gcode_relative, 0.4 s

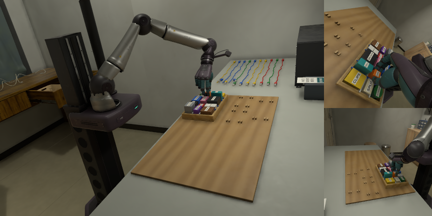R 458 294 854, -2 -4 -100, 3 -100 4, 19, tips 14 30 125, 22 65 127, 3 64 127, -10 40 66, -21 39 60. Base. Camera 861 -785 1300, -49 77 -40, 87 47 -17

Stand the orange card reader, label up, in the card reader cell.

G91 G1 X0.0 Y0.5 Z1.5 A0.0 B0.0 C0.0 S16.4
M100 (thumb) 0.5 -5.3 1.4
M100 (index) 0.3 3.6 0.3
M100 (middle) -0.3 4.1 0.9
